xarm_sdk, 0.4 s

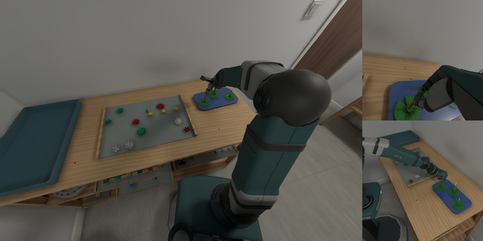R 638 78 113, 8 28 -96, 96 -28 0, 1, tips 16 35 125, 16 59 125, 6 44 65. Camera 14 181 615, 60 6 -80, 10 -99 0
arm.set_servo_cartesian([637.9, 78.3, 113.5, 180.0, -17.1, 73.5])
arm.set_gripper_position(13)
arm.move_thumb(15.7, 35.1, 124.7)
arm.move_index(16.0, 59.1, 125.0)
arm.move_middle(6.3, 44.2, 65.1)

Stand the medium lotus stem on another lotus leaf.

arm.set_servo_cartesian([638.0, 78.2, 96.2, 180.1, -17.2, 73.4])
arm.set_gripper_position(0)
arm.move_thumb(16.6, 41.0, 123.2)
arm.move_index(16.7, 53.8, 123.3)
arm.move_middle(6.3, 44.1, 65.2)
